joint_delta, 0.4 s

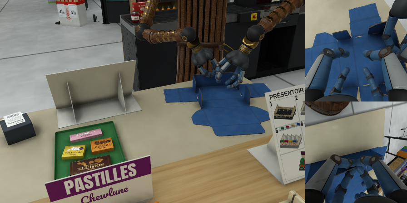R joints 31 36 -80 99 59 -81 -5, 553 123 77, -10 51 -85, 50 77 40, 0, tips 0 -11 171, 10 -2 171, 2 9 168, -9 3 170. L joints 52 84 -120 98 97 -34 89, 692 179 104, 17 -48 -86, -66 -71 26, 68, tips 0 42 179, 42 0 179, 0 -45 180, -44 0 179. Torso joints 439. Base. Camera 2055 139 735, -85 -22 -49, -23 97 -5

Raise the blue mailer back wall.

R491497494479492507493500t500516489i473502479m498475482r525496480 L589414584460594463187497t500500500i500500500m500503500r502500500 T497
